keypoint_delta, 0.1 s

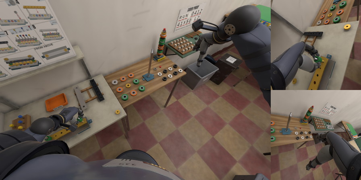R 294 332 432, 0 100 0, 18 0 98, 96, tips 15 -12 123, 21 106 124, 4 106 125, -13 107 122, -28 104 102. L -329 620 228, -2 100 1, -14 1 -99, 19, tips 15 -30 124, 24 -63 125, 7 -63 125, -10 -43 56, -22 -42 51. Base. Camera 1520, 0 82 58, 100 0 0

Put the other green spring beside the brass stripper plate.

R500500500 L500521500502500515498500485t500493498i500503499m500504498r500500500l500500500 B500500500
